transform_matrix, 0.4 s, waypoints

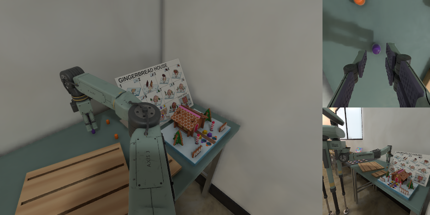R 849 190 59, 0 0 -100, -92 -39 0, 32. Base. Camera 242 -20 540, 80 -19 -57, -23 -97 0
matrix: 0.387 -0.922 -0.004 0.849 -0.922 -0.387 0.000 0.190 -0.001 0.004 -1.000 0.059; gripper: 0.032
base: 0.000 0.000 0.000

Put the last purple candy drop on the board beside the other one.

matrix: 0.385 -0.923 0.003 0.848 -0.923 -0.385 0.002 0.189 -0.001 -0.004 -1.000 0.030
